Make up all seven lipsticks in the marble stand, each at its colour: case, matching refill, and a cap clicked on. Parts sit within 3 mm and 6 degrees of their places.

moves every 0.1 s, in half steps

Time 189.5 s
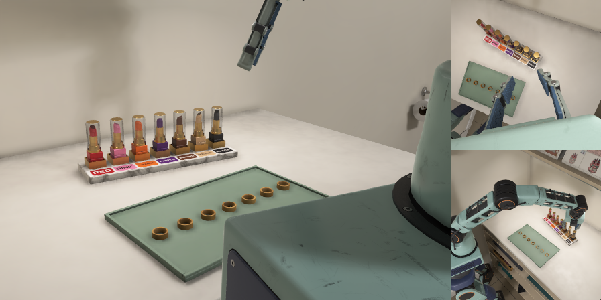C519 R512528460466594508523500597060e554434373

done
